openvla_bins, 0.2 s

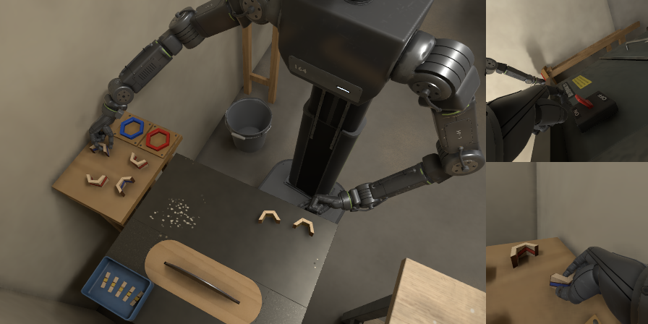R -466 -51 1128, 8 86 51, -98 17 -13, 9, tips 12 24 105, 13 54 105, 5 37 62, -8 34 55, -18 33 50. L 217 185 1103, -66 75 -10, 72 59 -35, 0, tips 28 -65 79, 24 -92 102, 4 -33 53, -8 -31 49, -19 -31 46. Base. Camera 1878, -2 -49 -87

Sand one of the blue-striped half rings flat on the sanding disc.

128 128 128 128 128 128 29 128 128 128 128 128 128 128 128 128 128 128 128 128 128 128 128 128 128 128 128 128 0 128 128 128 128 128 128 128 128 128 128 128 128 128 128 128 128 128 128
